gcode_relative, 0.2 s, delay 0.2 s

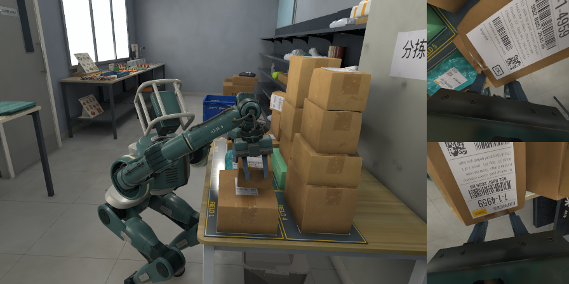R 547 -152 920, 17 4 -98, 87 46 17, 46. L 436 -38 914, -4 1 -100, -27 -96 0, 44. Base. Camera 831 -897 1307, -48 81 -34, 85 52 3

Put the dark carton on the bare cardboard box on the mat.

T1 G91 G1 X-4.3 Y-2.8 Z-9.2 A-0.1 B-0.1 C-0.5 S44.8
T2 G91 G1 X-11.7 Y1.9 Z-7.3 A0.2 B0.2 C0.4 S38.8
